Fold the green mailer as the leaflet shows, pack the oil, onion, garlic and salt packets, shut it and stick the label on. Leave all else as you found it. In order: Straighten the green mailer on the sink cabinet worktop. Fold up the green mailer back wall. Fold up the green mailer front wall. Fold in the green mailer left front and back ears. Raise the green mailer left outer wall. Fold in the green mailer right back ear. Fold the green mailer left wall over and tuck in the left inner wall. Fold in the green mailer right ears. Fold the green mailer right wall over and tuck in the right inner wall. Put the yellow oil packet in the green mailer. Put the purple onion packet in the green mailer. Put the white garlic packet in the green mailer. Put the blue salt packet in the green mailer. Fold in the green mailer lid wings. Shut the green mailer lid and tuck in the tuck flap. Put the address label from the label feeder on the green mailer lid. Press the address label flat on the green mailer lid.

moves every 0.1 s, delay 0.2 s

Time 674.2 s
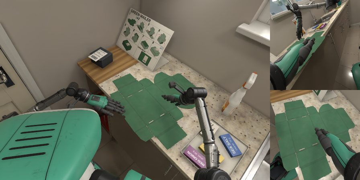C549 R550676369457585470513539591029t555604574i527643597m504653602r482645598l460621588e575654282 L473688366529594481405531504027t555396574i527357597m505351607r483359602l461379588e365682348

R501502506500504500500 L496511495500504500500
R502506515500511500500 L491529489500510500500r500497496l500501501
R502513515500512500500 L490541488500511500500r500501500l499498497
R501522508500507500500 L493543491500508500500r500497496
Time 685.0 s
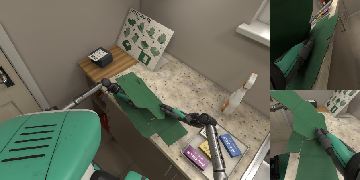C549 R552690359450585486471498596032t556604574i527646593m504656598r482645598l460621588e578659261 L506709398531595493408531525029t555396574i527357597m504346601r482356598l460376584e405688362

R518472508499505507500i500495506m501495506 Lm502512511r501504504
R526471513506507501500m500499502 Li501506506
R529477517510508495500t499500500m500501499 Lr500503504
R529485520511508491500t499500500i500502498e502492501 Lm501513512r500504505
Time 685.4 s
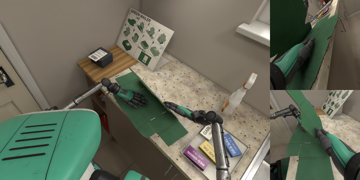C549 R557681361442581490477496597028t556604574i526641599m505652604r482645598l460621588e578658262 L506710399530595493408531525030t555396574i527356597m505346601r483355598l460376584e405688362

R531493522509509488500t499500500i500503497 Li501507507r500503504
R535498522507511487500t502500500 Lr501507507
R538504521506511487500t501500500 Lm501514513r501508508
R541509519504511486500 Lr501507507
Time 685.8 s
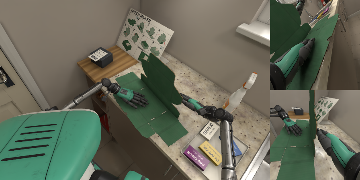C549 R571676370455589509488484598029t554604574i527643597m504653602r482645598l460621588e579656262 L506710398530595493408531525029t555396574i527357597m504346601r482355598l460376584e405688362

R543510509503510487500 Lm501514513r501504504
R543508492502507491500 Li501506506m501514513r500503503
R539505475500505495500 L497507499r500503502
R532501465 L498496499m501514514
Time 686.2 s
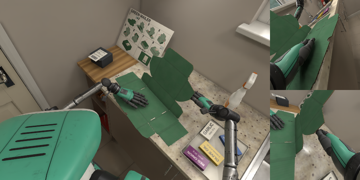C549 R593679373475595519500480598029t555604574i527644597m504653602r482645598l460621588e579655263 L506709399531595493408531525029t555396574i527357597m504347601r483356598l460376584e405688362

R519494463495502501500 L497486501m501514514
R503485468488504504500 L494479504r500499500
R490479474484505505500 L486476512i500497497m501506506r500498498
R484478478483506505500 L475477522500501501500i499494494m500496496r500497497
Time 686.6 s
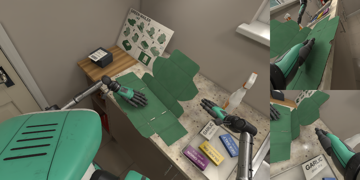C549 R601677358474596513506488599029t555604574i527644597m504653602r482645598l460621588e579650253 L505704399526596493407527526020t555396574i528363603m505358614r482358600l460376584e406685364

R483478479483506505500 L468482517499502501500m499489489
R482479480483505505500 L468488497498501501500m499489489
R480479481483505505500e501491507 L474494477496500500500m499492492
R479479482483506505500 L481500462495499500500
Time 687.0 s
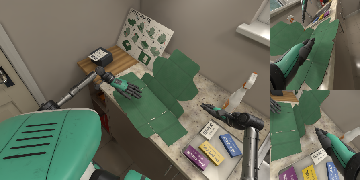C549 R593668348467594492514513598029t555604574i527644597m504653602r482645598l460621588e580646253 L493696404525596492407526527027t555396575i527357597m505350605r482355597l460376584e399681366

R478479483483506505500 L486503455495499500500
R477481483483505505500 L489505452495499500500
R475481484483505505500 L490505453494499500500e471507481
R472481486483506505500 L490506452494499500500
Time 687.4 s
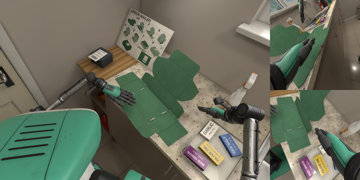C549 R585660340459588476521535591029t555604574i527644597m504653602r482645598l460621588e580644255 L486696388525596486407528524029t555396574i527357597m504347602r482355597l460376584e389685360

R467486490484505505500 L489505452494499500500
R459493496487504504500 L488504453495499500500
R454502504491503503500e500495509 L490503464496500500500
R453511511496501501500 L495502482
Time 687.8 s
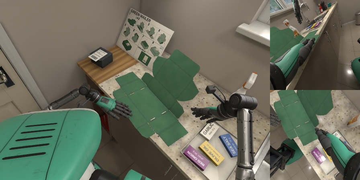C549 R571653335450577460524557579029t555604574i527644597m504653602r482645598l460621588e581643260 L480698367525594479407530520029t555396574i527357597m504347602r482355597l460376584e377688352

R454515516
R454517519
R465514514501500500500
R483506506
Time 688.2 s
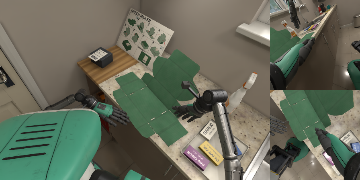C549 R551657340448574457525561575029t555604574i527644597m504653602r482645598l460621588e580643265 L478699360525594477407530519029t555396574i527357597m504347602r482355597l460376584e371688348

hold
hold
hold
hold
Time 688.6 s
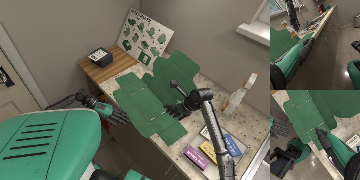C549 R544660343448574457525560576029t555604574i527644597m504653602r482645598l460621588e580644269 L478699360525594477407530519029t555396574i527357597m504347602r482355597l460376584e371688348

hold
hold
L499500499
hold
hold
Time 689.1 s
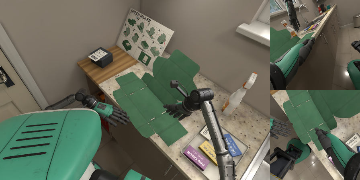C549 R544660343448574458525560576029t555604574i527644597m504653602r482645598l460621588e580644269 L478699360525594477407530519029t555396574i527357597m504347602r482355597l460376584e371688348

hold
R491505519
R482511538
R477513546
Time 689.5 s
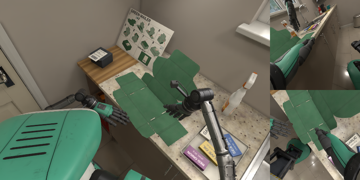C549 R543661346448574458525560576029t555604574i527644597m504653602r482645598l460621588e579645272 L478699360525594477407530519029t555396574i527357597m504347602r482355597l460376584e371688348

R478514544e485503540
R481517537e486502531
R485521529
R489523521
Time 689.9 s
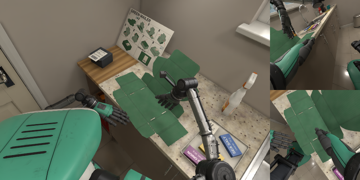C549 R535667365448574457524561575029t555604574i527644597m504653602r482645598l460621588e574647289 L478699360525594477407530519029t555396574i527357597m504347602r482355597l460376584e371688348

R492523515
R494523511
R495522508
R497519504
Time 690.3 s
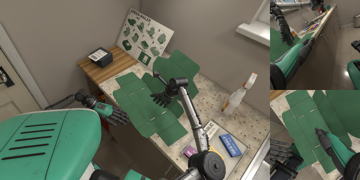C549 R531676372448574457524561576029t555604574i527644597m504653602r482645598l460621588e571649294 L478699360525594477407530519029t555396574i527357597m504347602r482355597l460376584e371688347

R499514501
R499511497500499500500
R497513494499497501500
R495511491498494501500
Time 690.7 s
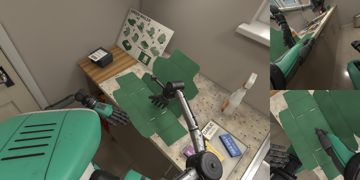C549 R530682374449575459525559577029t555604574i527644597m505653602r482645598l460621588e570652295 L478699360525594477407530519029t555396574i527357597m504347602r482355597l460376584e371688347

R494509488496492502500
R492506487495491502500m499496505
R491505485495490503500m500496506r501498502
R491504483495490503500m499493509
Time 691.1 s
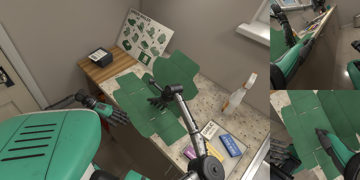C549 R529684370453577457520557580032t555604574i527644597m504659594r482647595l460621588e571653292 L478699360525594477407530519029t555396574i527357597m504347602r482355597l460376584e371688347

R492503484495491503500m499494508r501497504 L500499500
R494503490m499491511r500496505
R497504495r500496505
Rm499491511l500499500
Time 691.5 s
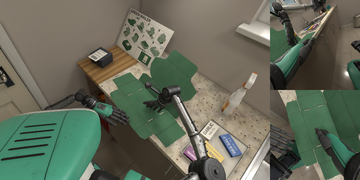C549 R526684364458577452510557582032t555604574i527644597m504659595r483647595l460621588e572654290 L478699360525594477407530519029t555396574i527357597m504347602r482355597l460376584e371688347

Rm499490512r500496504
R498504496m499489512
R494505492m499488513l499504495
R489505488m498488512
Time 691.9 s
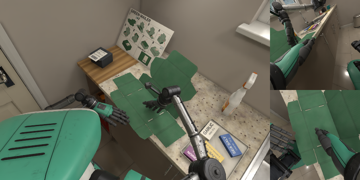C549 R526684364458577452510557582031t555604574i527644597m505657598r483644598l461618591e572654290 L478699360525594477407530519029t555396574i527357597m504347602r482355597l460376584e371688347

R487505486m498487513r499498502e501500499
R487505486m498487513r499500501
R487505486m498487513
R487505486m498487513r500501500
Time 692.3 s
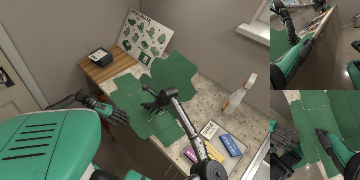C549 R522683361458577452510556582030t555604574i527644597m505655600r482642600l460620589e573654288 L478699360525594477407530519029t555396574i527357597m504347602r482355597l460376584e371688348

R487505486m498486513r500501498
R488504486m498486514r500502497
R492499490r500502498
R496494495m498486513
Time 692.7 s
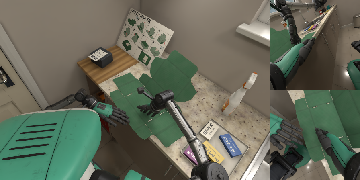C549 R517683356458577452510556582029t555604574i527644597m505653602r482643601l460620588e574654286 L478699360525594477407530519029t555396574i527357597m504347602r482355597l460376584e371688348

R500489501495500501500m498490509r500503497
R504487508496503501500m499498502r500502497
R509490516498506501500m501508493
R511494521499508500500m501512489
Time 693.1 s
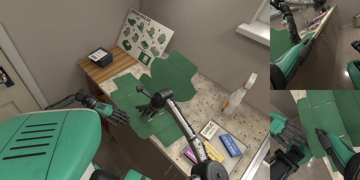C549 R516680356457575450510559580023t555604574i527644597m503640614r482645597l460620588e574654287 L478699360525594477407530519029t555396574i527357597m504347602r482355597l460376584e371688348

R512497523499509500500m501509491r500501498
R512499522500509500500m501505494r500501498
R510505517500507500500r500502497
R506510511500504500500r500502497l500502497
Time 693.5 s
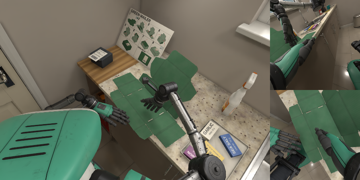C549 R522677366450574455520561577029t555604574i527644597m504652603r482643600l460621588e571652293 L478699360525594477407530519029t555396574i527357597m504347602r482355597l460376584e371688348

R503508505
R501503501501501500500
hold
hold
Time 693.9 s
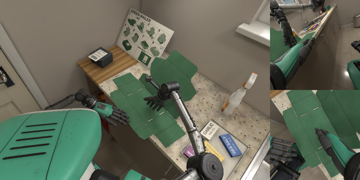C549 R523680369448574457523561576029t555604574i527644597m504653602r483642601l461620588e571653294 L478699360525594477407530519029t555396574i527357597m504347602r482355597l460376584e371688348

hold
hold
R499499500
R499499499
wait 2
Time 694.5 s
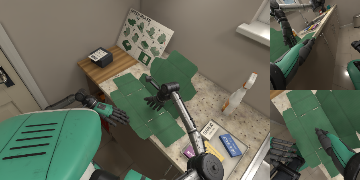C549 R523680369448574457524560576029t555604574i527644597m504653602r483642601l461620588e571653293 L478699360525594477407530519029t555396574i527357597m504347602r482355597l460376584e371688348

hold
R504501504 L496510499
R508503507 L493520498
R508505507 L491524497
R506507506 L491524497
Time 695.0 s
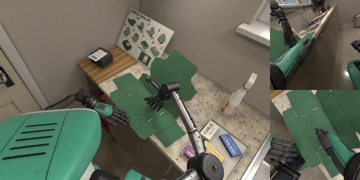C549 R525681370448574457523560576029t555604574i527644597m504653602r483642601l461620588e571653294 L477702360525594477407530519029t555396574i527357597m504347602r482355597l460376584e369688345

R503509503 L494524498
R501512501 L499523500
R500516500m499502499 L508516503
R500518500e500503499 L515508507
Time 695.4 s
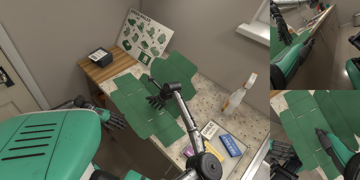C549 R527682372448575458524559577028t555604574i527644597m505652603r483642601l461620588e570653294 L474711359526594477407530519029t555396574i527357597m504347602r482355597l460376584e366688342

R500518501m497503498 L519502509
Rr500502497 L519499509
Rm495501498r499503497 L512493507
Rm494501499r499503496 L505486505500499500500
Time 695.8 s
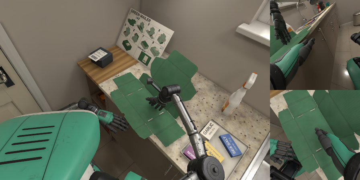C549 R526684372450578462526555579029t555604574i527644597m509654602r483642601l461620588e571653292 L479715360525594477407530519029t555396574i527357597m504347602r482355597l460376584e372692343

R501513501492499504500m493502498r499504495 L506479506501498500500
Rm493501499r499503495 L508475509502498502500
Rm492500499r499503495 L507473511503497503500
R500512499m491499500r499502496 L504472513503496503500r500497497l500501501
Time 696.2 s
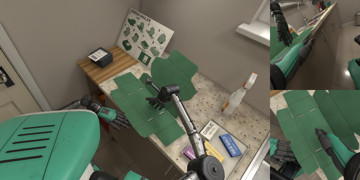C549 R526684372451579463527554580030t555604574i527644597m509655600r483644599l461620588e571653292 L482709362525594478406529518029t555396574i527357597m504347602r483357600l460376584e376691348

Rr498502496 L504474516504496503500r499497496
Rm490498501r498502496 L505476519504496503500r499497496l500499498
Rm490498501r498502495 L507478521504494505500l500499499
Rm489497502r498503494 L509479523503493507500l499499498
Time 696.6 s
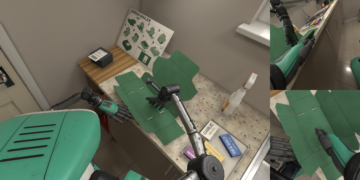C549 R527685373451579463526554580031t555604574i527644597m508656599r483645598l461620588e571653292 L484699366521596484404523515029t555396574i527357597m504347602r483357599l461379587e379688353

Rm489496502r498503494 L512484525501493509500l499499498
Rm489496502r498503493 L514489526501493510500r495495495
Rm490496502r499503492 L515495525501494509500r495495494l500499500
Rm490491508r499501496 L515500524500496508500r494496495
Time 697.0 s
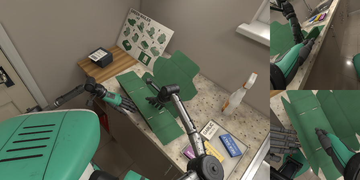C549 R526685373451579462526554580032t555604574i527644597m505660594r482649592l461621588e571654292 L488690376509599490401510507029t555396574i527357597m504347602r486357599l460377585e391682364

Rm491490512r500500499 L514505521500498507500r493498496
R501509498m491485516r500499502 L512509516500499506500r493501501
Rm492485518r500498503 L509511511500499504500r494498496
Rt500500501m491487516r500498504 L506510507r495501500
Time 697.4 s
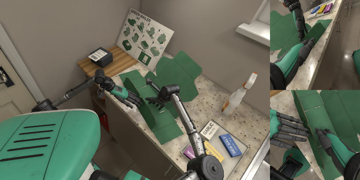C549 R526685373451578462525555580033t555604574i527644597m504661589r481650588l461621588e571654292 L493690385499600491400499503029t555396574i527357597m505346602r483355597l460377585e400678368

Rt503498501m491487516r500498504 L503509504r495498496
Rm492483519r500497505 Lm498501501r497501500
hold
Rt501500500m492484518r501497505 Lm498502502r498498495
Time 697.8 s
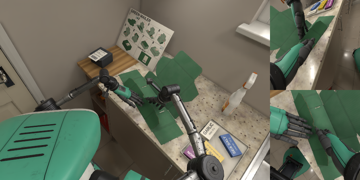C549 R527685373451578462525554580032t555604574i527644597m504660591r481649590l461621588e571654292 L495692387497600492400498503030t555396574i527357597m506346601r481355598l460377585e402678368

Rm492482520r501497505 L499501500r498497494
Rm492482520r501496506 L493493495m497502502r499497494
Rm492482520 L485484490r500501499
L475480485m499501501r500498494
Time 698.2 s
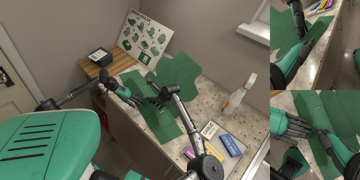C549 R527685373451579463526554580032t556604574i527644597m504659594r482648592l461621588e571654292 L495692387498600492400498503029t555396574i527357597m505346601r480355597l460377585e400678368

Rm492481519r501496505 L469477482m501499500r500496491
Rm492483518r501496505 L466472487499501501500r500495490
R498509495m492482519r501496506 L466467494r501496494
R498502495m492481519r500495506 L463468500500499500500m501500500r502499501
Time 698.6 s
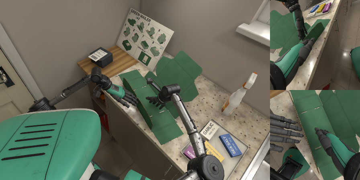C549 R527685373451579463526553581032t556604574i527644597m504658596r482647594l461621588e571654292 L485684382497600492400497502029t555396574i527357597m503347602r480354594l460377585e393677368

R498492495m492478521r500495506 L459474505501496498500r502502505
R498483492494501501500m494480518r500498502 L455488507503492495500
R497477489499502498500m496488509r500502497l500499500 L453501507505488492500r500503505
R496476485505502495500m505509492 L454507506505488492500m500500499r500503504
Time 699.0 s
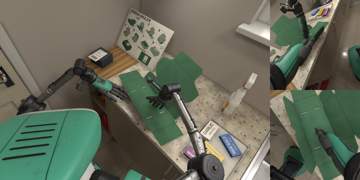C549 R527682373450578461525556579026t556604574i527644597m500647608r483642601l461621588e571653293 L469671382499600493400499500029t555396574i527357597m504347603r482351591l460377585e382672367

R496478482508502492500m507516487r500502497 L459508505505489493500e458504455
R496480480510502491500m507514488l499504495 L472506503504492495500m500500499e480512466
R496481479511503490500m503507493 L488504502m500501500
R496481478512503489500m501503496r500501500 Lm500501500
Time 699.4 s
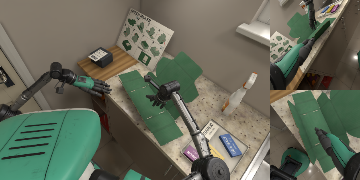C549 R525673367456584468532548582026t556604574i527644597m501647609r483644598l461618591e574649289 L450673386512599501402512483028t555396574i527357597m505349605r482355597l460377585e359673350

R495480477513503488500m500503496 Lm500496495
R496485483509502491500
R498493492
R499499499500500500500r500501499
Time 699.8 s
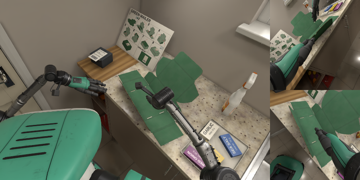C549 R524664357472595489544523587028t556604574i527644597m504651605r483646597l461620589e578644279 L448674387514599503403514480027t555396574i527357597m505351608r482355597l460377585e357675346

R500501501
Rr500501498 Lm500501500
Lm500497496
hold
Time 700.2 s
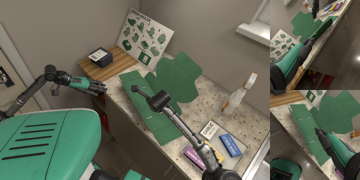C549 R523663356473596490544521587028t556604574i527644597m504651605r483646596l461620588e578644279 L448674387514599503403514480027t555396574i527357597m505350606r482355597l460377585e357675346

Rr500501498 L500499498
Rr500501498
hold
hold
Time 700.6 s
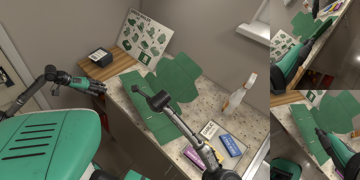C549 R523663356473596490544522587028t556604574i527644597m504651605r483644599l461620588e578644279 L448674386514599503403514480027t555396574i527357597m505350607r482355597l460377585e357675346

Rl500500499
Rt512490506i499494506m501500500r499502497
Rt523464523i497483516m500492507r500496503l501501499
Rt511435540i496472522m500472517r502488510l503498503
Rt474414544i496472519m500461516r504474516l507492507
